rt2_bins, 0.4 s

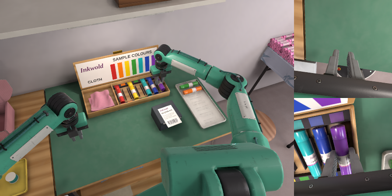R 728 -301 44, -1 0 -100, -9 -100 0, 25. L 503 211 162, -1 0 -100, -8 -100 0, 18. Camera 42 160 913, 54 -31 -78, -44 -90 4

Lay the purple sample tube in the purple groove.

0 129 128 119 128 128 128 255 128 128 128 128 128 128 213
